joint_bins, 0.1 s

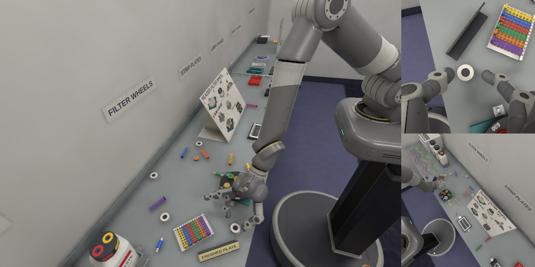R joints -21 46 16 122 -19 -20 84, 481 395 60, 26 51 -82, 91 -42 2, 45, tips 0 -35 176, 30 124 157, 0 33 178, -30 117 163. Torso joints 844. Camera 431 757 744, 30 -72 -62, -95 -31 -9

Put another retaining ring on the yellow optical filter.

127 129 128 127 129 128 128 75 128 128 128 128 128 128 128 128 128 128 128 128 128
